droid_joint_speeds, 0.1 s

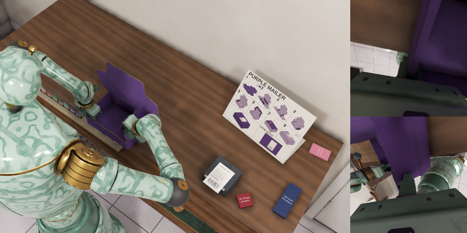R joints 44 49 -67 116 93 -66 73, 359 -93 130, 1 61 -79, -1 -79 -61, 0. L joints 67 32 -107 101 81 -78 101, 361 133 15, 0 -1 -100, 0 -100 1, 9. Torso joints 424. Base. Camera -211 -731 1493, 46 32 -83, 59 -80 2

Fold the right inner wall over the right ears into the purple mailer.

[0.27, -0.37, -0.29, -0.18, -0.28, -0.52, 0.54, 0.64, 0.00, 0.01, 0.00, -0.01, 0.00, 0.02, -0.03, 1.00, 0.000, 0.000, 0.000, 0.00]
